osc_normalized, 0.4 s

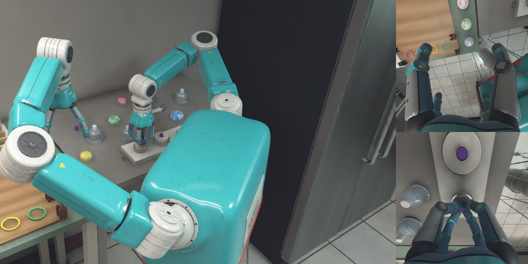R 338 -270 57, 0 0 -100, -21 98 0, 8, tips 0 -10 123, 9 0 123, 0 11 124, -12 0 123. L 412 76 301, 0 0 -100, 0 -100 0, 126, tips 0 73 123, 73 0 123, 0 -73 123, -73 0 123. Base. Camera -204 941 1023, 22 -79 -57, -94 -33 10

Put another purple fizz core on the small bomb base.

[-0.001, -0.005, -0.020, 0.000, 0.000, 0.000, 1.00, 0.000, 0.000, 0.000, 0.012, 0.003, 0.007, -0.003, 0.006, 0.005, -0.009, 0.000, 0.003, 0.000, 0.000, 0.000, 0.000, 0.000, 0.000, -1.00, 0.000, 0.000, 0.000, 0.000, 0.000, 0.000, 0.000, 0.000, 0.000, 0.000, 0.000, 0.000, 0.000, 0.000, 0.000]
